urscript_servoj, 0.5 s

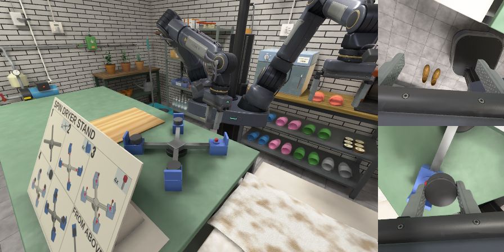R joints -9 50 38 92 -55 71 105, 456 14 942, 10 -8 -99, -59 -80 0, 45. L joints 0 1 -16 99 -20 75 -13, 361 384 1067, 0 0 -100, 0 -100 0, 110. Torso joints 504. Base. Camera 1032 157 1250, -81 -34 -48, -39 92 2
servoj([-0.1623, 0.8677, 0.6612, 1.6103, -0.9580, 1.2406, 1.8406]) # right
rq_move(151) # right
servoj([0.0080, 0.0146, -0.2865, 1.7291, -0.3438, 1.3079, -0.2191]) # left
rq_move(0) # left
set_torso([0.504])
set_base([0.000, 0.000, 0.0000])

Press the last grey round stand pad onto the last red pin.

servoj([-0.2498, 0.9745, 0.5911, 1.5357, -0.9934, 1.2109, 1.9743]) # right
rq_move(174) # right
servoj([0.0084, 0.0144, -0.2868, 1.7284, -0.3424, 1.3090, -0.2205]) # left
set_base([0.000, 0.000, 0.0002])
